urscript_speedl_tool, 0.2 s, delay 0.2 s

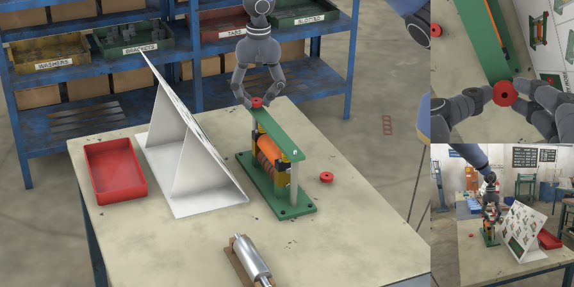R 83 845 1536, -1 100 0, -100 -1 8, 24, tips 0 -23 176, 15 23 178, -15 23 178. Base. Camera 1034, -2 54 84, 100 3 0

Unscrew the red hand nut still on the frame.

speedl(in_tool([-0.001, -0.003, -0.002, 0.00, -0.01, 1.25]), a=5)
rq_move(203)
set_thumb([0.000, -0.014, 0.000])
set_index([0.000, 0.016, 0.003])
set_middle([0.000, 0.021, 0.001])
set_base([0.000, 0.000, 0.00])
